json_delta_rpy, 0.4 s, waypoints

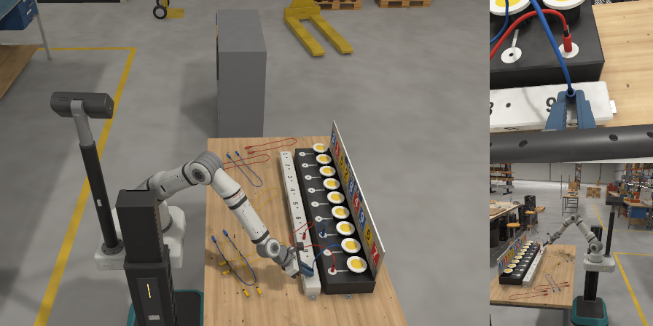R -240 -639 76, 1 -75 -66, -100 -2 0, 12. Base. Camera -1344 -327 1480, 79 -4 -62, -4 -100 1

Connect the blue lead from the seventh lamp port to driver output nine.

{"arm": {"position": {"x": -0.2, "y": 0.0, "z": -0.2}, "rotation": {"roll": -0.1, "pitch": -0.1, "yaw": 0.0}, "grip": 0.24}}
